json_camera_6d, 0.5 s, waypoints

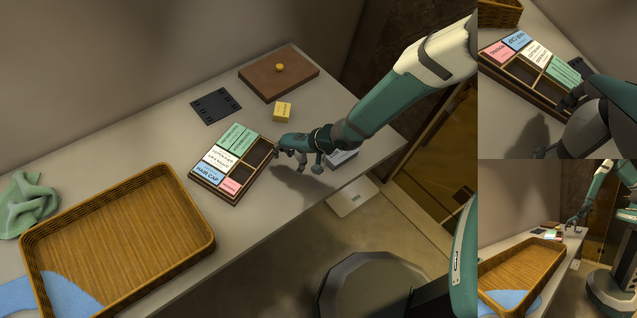R 138 11 965, -6 59 80, -74 -57 36, 42, tips 15 8 125, 15 86 125, 6 43 74. Base. Camera 1704, 0 -55 -84
{"arm": {"position": [0.138, 0.011, 0.965], "rotation": [-0.666, 0.576, -0.474, -0.743, -0.565, 0.357], "gripper": 0.042, "thumb": [0.015, 0.008, 0.125], "index": [0.015, 0.086, 0.125], "middle": [0.006, 0.043, 0.074]}, "base": [0.000, 0.000, 0.000]}

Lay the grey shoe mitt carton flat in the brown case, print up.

{"arm": {"position": [0.313, -0.037, 1.010], "rotation": [-0.824, 0.482, -0.298, -0.567, -0.694, 0.445], "gripper": 0.042, "thumb": [0.016, 0.007, 0.125], "index": [0.015, 0.086, 0.125], "middle": [0.006, 0.044, 0.074]}, "base": [0.000, 0.000, 0.000]}
